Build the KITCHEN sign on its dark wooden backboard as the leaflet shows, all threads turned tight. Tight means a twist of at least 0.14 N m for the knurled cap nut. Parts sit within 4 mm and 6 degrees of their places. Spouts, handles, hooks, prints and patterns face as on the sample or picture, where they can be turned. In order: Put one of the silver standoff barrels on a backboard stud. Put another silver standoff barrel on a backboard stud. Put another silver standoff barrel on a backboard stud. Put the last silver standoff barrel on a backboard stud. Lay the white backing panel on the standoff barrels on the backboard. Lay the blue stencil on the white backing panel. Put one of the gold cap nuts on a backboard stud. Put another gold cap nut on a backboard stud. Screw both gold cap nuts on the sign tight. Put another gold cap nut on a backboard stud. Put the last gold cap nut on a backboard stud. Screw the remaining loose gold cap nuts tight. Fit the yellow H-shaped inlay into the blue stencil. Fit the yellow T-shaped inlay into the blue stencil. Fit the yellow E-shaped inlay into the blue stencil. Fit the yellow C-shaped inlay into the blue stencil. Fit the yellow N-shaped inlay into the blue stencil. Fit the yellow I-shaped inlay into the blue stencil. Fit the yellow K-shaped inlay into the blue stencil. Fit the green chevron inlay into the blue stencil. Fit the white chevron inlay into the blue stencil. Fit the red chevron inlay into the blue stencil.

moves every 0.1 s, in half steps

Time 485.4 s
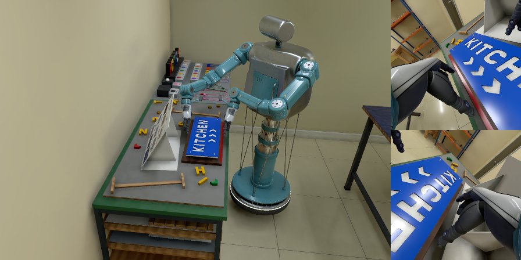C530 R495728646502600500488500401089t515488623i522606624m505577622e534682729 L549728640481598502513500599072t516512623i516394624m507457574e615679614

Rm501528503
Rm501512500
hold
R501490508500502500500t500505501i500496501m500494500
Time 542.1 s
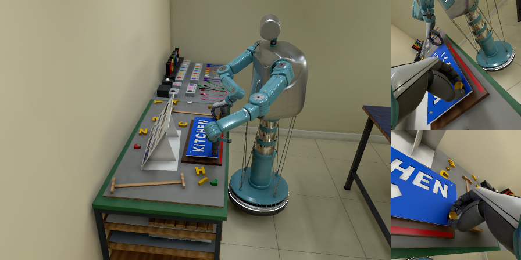C530 R543730684497600501414497551020t514529624i524564625m506564624e557677742 L531730587500600503488503401020t516471624i524436625m506436625e583662591

R498498500502470500500t500499500i500501500m500501500 L500500502500472498500t500501500i500499500m500499500
R498500498502450500500t500499500i500502500m500502500e485502538 L500500502500452498500t500501500i500498500m500498500
R498500500502424500500t501499500i500502500m500503500e490522567 L500500500500428500500t500501500i500497500m500497500
R500500502502406500500t501498500i500503500m500503500e490526589 L502500500500410500500t500502500i500497500m500497500
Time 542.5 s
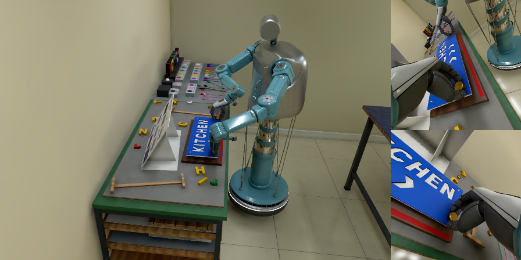C530 R543730684497600500402497518025t513526624i524566625m506566624e555679751 L531730587499600503521503402025t515474625i524434625m506434625e595661584

R500500504502398500500t501492500i500508500m500508501e485508598 L502500500500402500500t500505500i500494500m500495500
R498502504500398500500t501491500 L502500500500402502500
R498502502500408500500t501494500i500506500m501505500 L502500500502412502500
R500500502500422500500t501498500m501502500 L502500500500424502500
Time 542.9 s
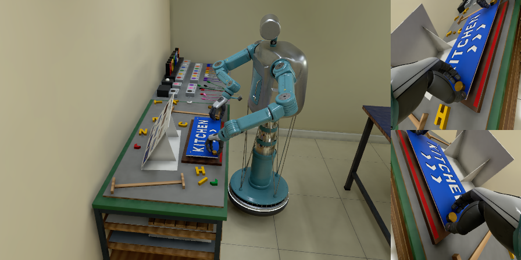C530 R543730684497600498414497450040t514519624i524574625m506574625e551677769 L531730587498600502578503437034t515478624i524429625m506429625e613654577

R500500502500430498500e480460548 L502502500500434500500m501499500
R498500502500440498500 L500500500500442500500
R496500500500446500500 L500500500500448500500
R498500500500450500500 L500500502500450502500
